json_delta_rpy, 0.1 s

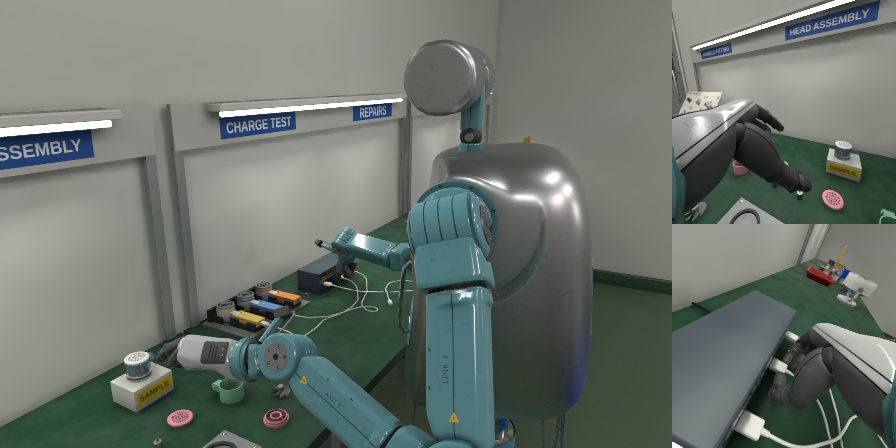R 505 -586 24, 34 -7 -94, -21 -98 0, 6, tips 17 31 107, 18 61 108, 6 44 74. L 469 277 207, 65 -44 -62, -74 -55 -39, 57, tips 15 3 125, 15 -96 125, 7 -44 74. Base. Camera -34 907 656, 34 -90 -26, -94 -34 -2

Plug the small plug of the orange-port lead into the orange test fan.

{"right": {"thumb": {"thumb_x": 0.0, "thumb_y": 3.1, "thumb_z": -1.0}, "index": {"index_x": 0.4, "index_y": -0.7, "index_z": -1.4}}}
